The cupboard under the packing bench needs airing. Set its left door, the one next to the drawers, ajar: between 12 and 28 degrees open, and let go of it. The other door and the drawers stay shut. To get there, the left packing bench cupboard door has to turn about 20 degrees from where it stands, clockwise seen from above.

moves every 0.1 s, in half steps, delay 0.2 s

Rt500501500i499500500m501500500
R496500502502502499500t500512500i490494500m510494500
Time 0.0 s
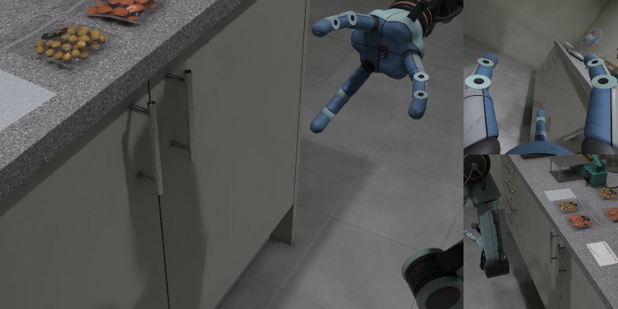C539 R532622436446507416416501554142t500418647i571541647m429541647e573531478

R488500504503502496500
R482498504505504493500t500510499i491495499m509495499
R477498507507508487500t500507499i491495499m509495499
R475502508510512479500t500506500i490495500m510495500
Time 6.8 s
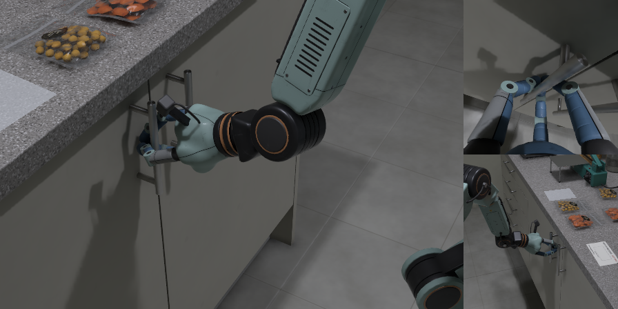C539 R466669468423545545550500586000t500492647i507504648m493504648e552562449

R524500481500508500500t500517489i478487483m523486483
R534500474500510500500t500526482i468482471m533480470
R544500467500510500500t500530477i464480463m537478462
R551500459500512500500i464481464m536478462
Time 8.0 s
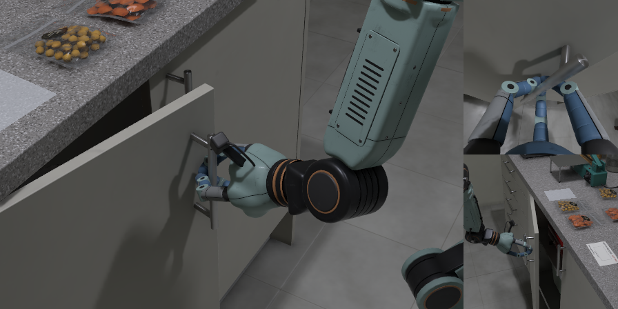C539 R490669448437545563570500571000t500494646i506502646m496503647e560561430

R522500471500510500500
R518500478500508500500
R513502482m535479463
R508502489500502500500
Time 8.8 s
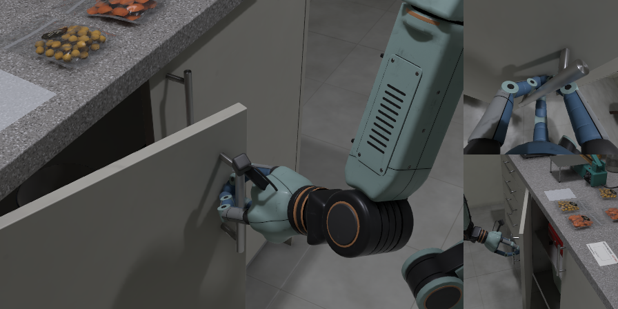C539 R497669440442545567576500565000t500493646i506501646m496502647e563562424

Rt500502498i495497497m504496496
R499500498t500500499i498499498m501498498
R503500496t500493500i506504500m493502500
R505500493t500483500i516509500m483508500
R507500492t500481501i520512501m479511501
R505500493i515509501m484510501
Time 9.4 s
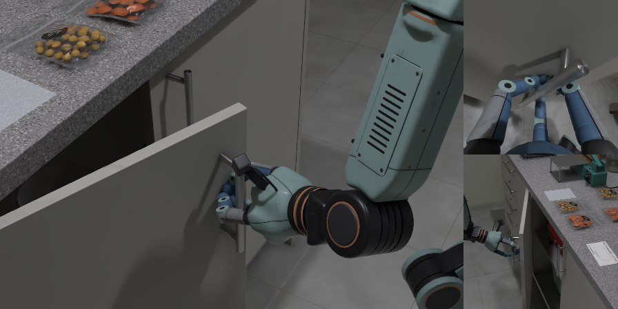C539 R497669440442545567576500565005t500487646i509503646m492503646e563562424

R506500495t500494500m492506500
R504500496t500499500i503503500
R504500496i500501500m500501500
R503500496m501500500
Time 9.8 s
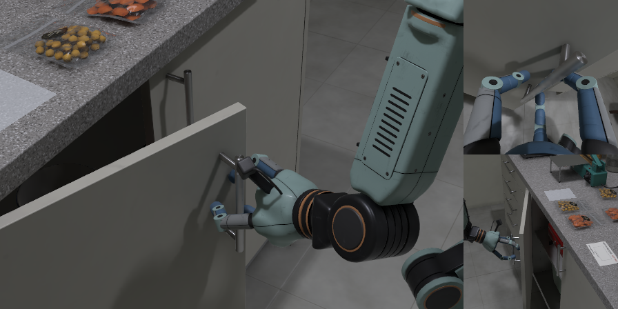C539 R498669438442545567576500565043t500471647i526513647m474514647e564562423

R503500496i499500500
R503500496i499500500
R503500496t500501500i499500500m501500500
R504500494t500490500i508505500m492505500
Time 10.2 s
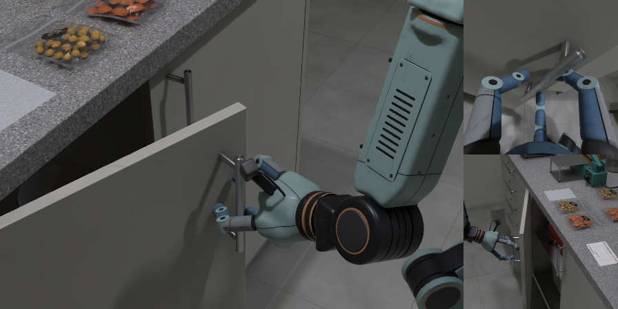C539 R499668437442545567576500565042t500471647i526514647m474514647e564562423

R509498491t500483500i514509500m486509500
R514492484
R524486472
R532482462
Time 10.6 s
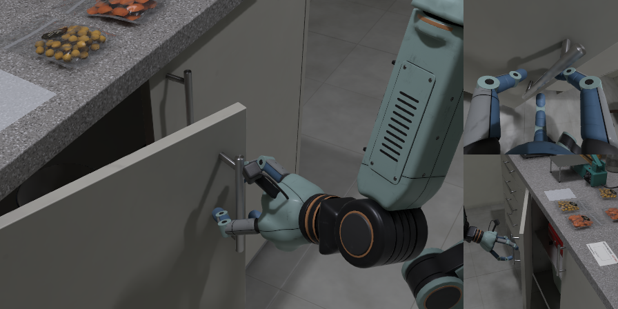C539 R501668436442545567576500565064t500459647i534519647m466520647e565562421

R539478454
R544476449
R545474446
R542476450
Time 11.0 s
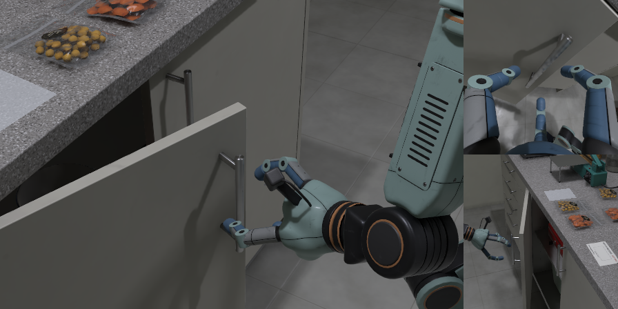C539 R508664427441545567576500566075t500454647i539523647m461523647e571558417

R533482459
R525486470
R517490480
R510494488
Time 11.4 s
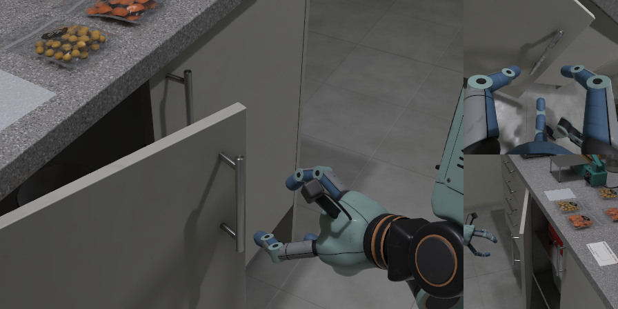C539 R516659417441545567576500566075t500454647i539523647m461523647e577556413

hold
hold
hold
hold
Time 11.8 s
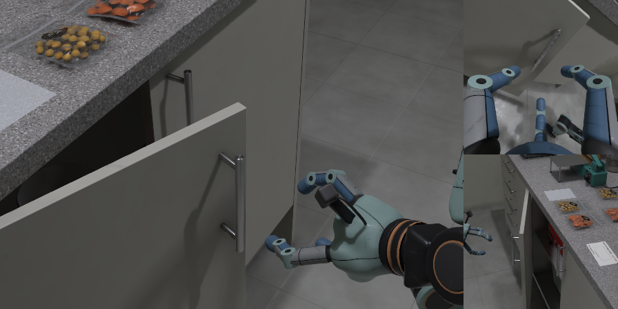C539 R518658415442545567576500565075t500454647i539523647m461523647e578555412

hold
hold
hold
hold
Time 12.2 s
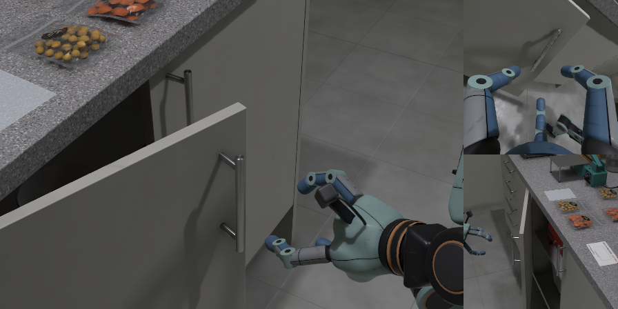C539 R518658415442545567576500565075t500454647i539523647m461523647e578555412

hold
hold
hold
hold
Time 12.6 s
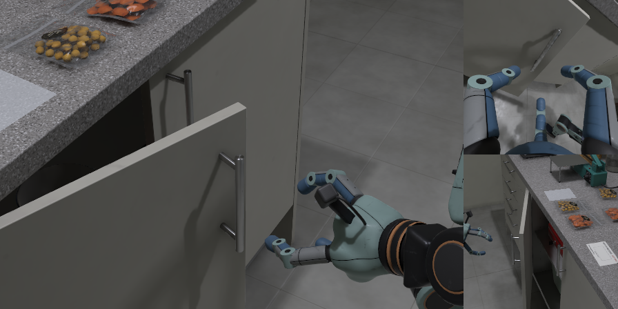C539 R518658415442545567576500565075t500454647i539523647m461523647e578555412

done
